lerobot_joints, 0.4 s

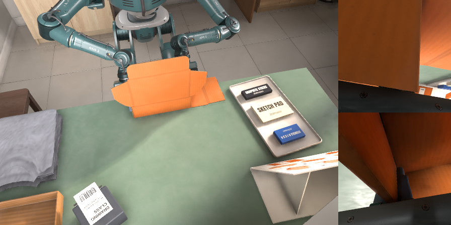R joints 92 31 -110 97 60 -62 78, 560 -118 767, 49 0 -87, -1 100 0, 9. L joints 48 33 -62 112 20 -86 63, 527 121 774, 67 1 -74, 0 100 1, 3. Torso joints 265. Base. Camera 1289 -56 1617, -62 7 -78, 18 98 -5
{"right_j1.pos": 92.4, "right_j2.pos": 30.5, "right_j3.pos": -110.1, "right_j4.pos": 97.0, "right_j5.pos": 59.5, "right_j6.pos": -61.8, "right_j7.pos": 77.7, "right_grip.pos": 9, "left_j1.pos": 48.1, "left_j2.pos": 32.9, "left_j3.pos": -62.0, "left_j4.pos": 112.3, "left_j5.pos": 20.4, "left_j6.pos": -86.0, "left_j7.pos": 63.4, "left_grip.pos": 2, "t1.pos": 264.8, "forward.pos": 0.0, "left.pos": 0.0, "turn_left.pos": 0.0}

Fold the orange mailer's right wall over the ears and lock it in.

{"right_j1.pos": 90.0, "right_j2.pos": 30.2, "right_j3.pos": -110.8, "right_j4.pos": 95.9, "right_j5.pos": 57.5, "right_j6.pos": -59.7, "right_j7.pos": 78.2, "right_grip.pos": 7, "left_j1.pos": 48.2, "left_j2.pos": 32.8, "left_j3.pos": -61.9, "left_j4.pos": 111.9, "left_j5.pos": 20.8, "left_j6.pos": -85.7, "left_j7.pos": 63.0, "left_grip.pos": 0, "t1.pos": 263.8, "forward.pos": 0.1, "left.pos": 0.0, "turn_left.pos": 0.0}
